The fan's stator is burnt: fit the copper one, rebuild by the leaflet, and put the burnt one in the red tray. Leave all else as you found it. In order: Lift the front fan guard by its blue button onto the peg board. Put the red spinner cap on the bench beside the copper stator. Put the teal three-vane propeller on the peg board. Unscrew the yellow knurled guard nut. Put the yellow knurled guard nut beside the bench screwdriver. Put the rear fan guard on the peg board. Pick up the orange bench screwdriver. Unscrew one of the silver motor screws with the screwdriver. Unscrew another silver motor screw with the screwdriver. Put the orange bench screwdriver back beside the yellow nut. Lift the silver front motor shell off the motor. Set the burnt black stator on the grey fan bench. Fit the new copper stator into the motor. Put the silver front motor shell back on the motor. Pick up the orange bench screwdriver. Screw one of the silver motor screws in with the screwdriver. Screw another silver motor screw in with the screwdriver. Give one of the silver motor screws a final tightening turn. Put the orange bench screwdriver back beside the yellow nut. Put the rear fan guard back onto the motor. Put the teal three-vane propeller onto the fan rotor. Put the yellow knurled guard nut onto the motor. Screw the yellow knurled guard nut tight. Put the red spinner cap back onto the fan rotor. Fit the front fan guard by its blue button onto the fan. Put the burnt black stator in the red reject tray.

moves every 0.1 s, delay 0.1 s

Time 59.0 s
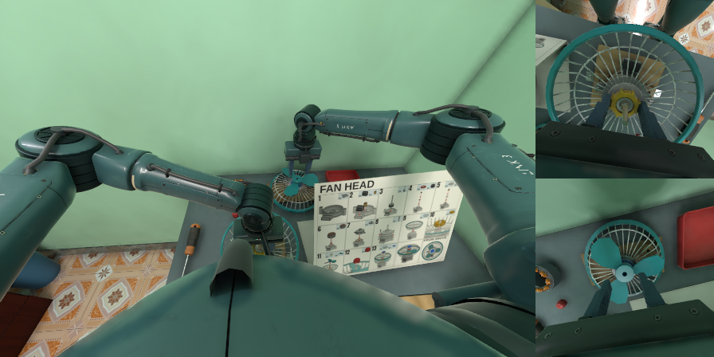C548 R527616362500600500600500508048e583544315 L495622295500600500406500467048e423546299 E492548

L501500500500442500500
L501500500500441500500
L501500500500441500500
L501500500500440500500
L501500500500441500500e497511497
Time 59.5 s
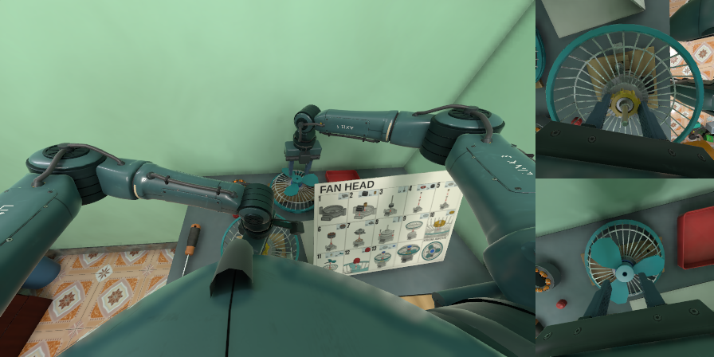C548 R527616362500600500600500508048e583544315 L495622295500600500478500403048e422551298 E492548

L501500500500442499500
L501500501500441499500
L501500501500441500500
L501500501500441500500
L501499501501440499500e498513495
